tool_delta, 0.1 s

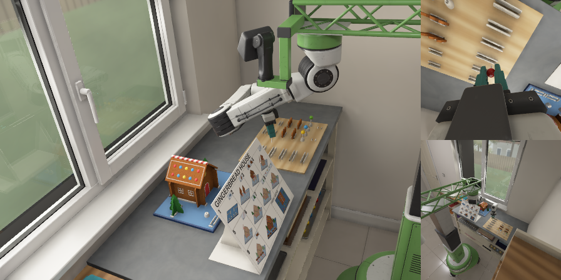R 187 919 1531, 17 99 2, 11 1 -99, 18. Base. Camera 1052, -6 52 85, 99 11 0

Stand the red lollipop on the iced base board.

R457537493502500487482 B500500500
